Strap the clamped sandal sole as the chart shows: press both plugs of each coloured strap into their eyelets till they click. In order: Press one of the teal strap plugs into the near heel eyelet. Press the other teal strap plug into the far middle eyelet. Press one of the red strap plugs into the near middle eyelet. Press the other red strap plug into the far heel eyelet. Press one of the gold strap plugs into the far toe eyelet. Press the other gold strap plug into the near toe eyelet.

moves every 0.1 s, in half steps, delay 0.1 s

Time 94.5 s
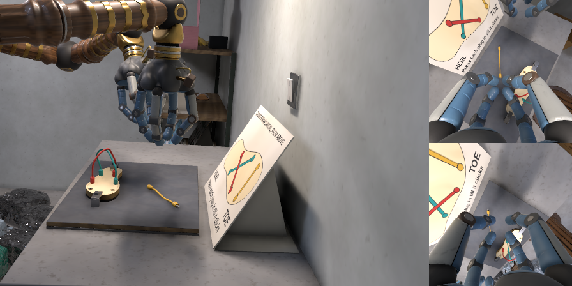C514 R474563513500600500402500522038t500471679i528500679m500529679r471500679e390506448 L457567571525588459474466410017t500519677i519500676m500482676r481500675e374528674

R500506455 L515580472534496521500t500504502e562474404
R499500483 L515578472535496519500
R498498496 L514576473535498519500m500499500
L510572476531498519500
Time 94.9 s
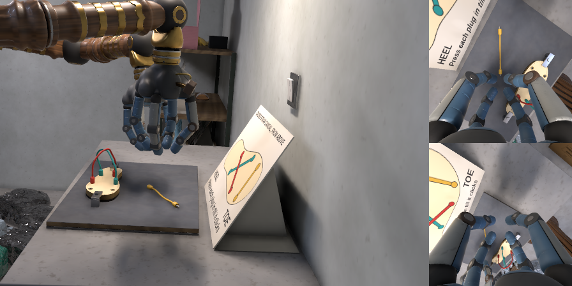C514 R475565505500600500402500522038t500471679i528500679m500529679r471500679e389507445 L461585566510598484480486403027t500524679i524500679m500477679r477500679e386524652

L509564482525498513500e531500404
L504544490516498508500
L499522497
L497508501
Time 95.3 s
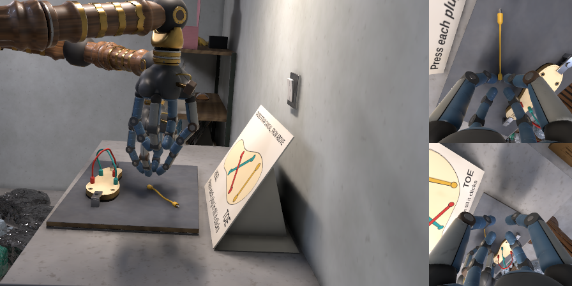C514 R475565504500600500402500522038t500471679i528500679m500529679r471500679e389507445 L462597563500600499481499402028t500524679i524500679m500476679r477500679e390524640

L498502503
hold
hold
hold
